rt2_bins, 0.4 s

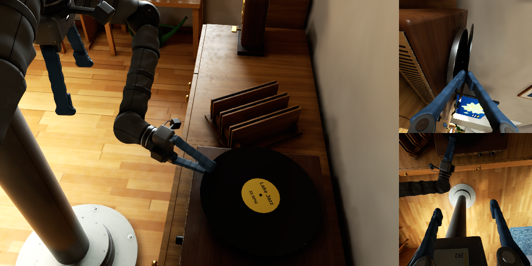R 327 -94 418, 0 0 -100, 9 -100 0, 124. L 585 -47 123, 92 -38 -12, 11 -5 99, 1. Camera 618 -581 850, -7 67 -74, 99 11 0

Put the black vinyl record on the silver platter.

0 128 128 128 128 128 128 0 127 128 115 132 135 128 255
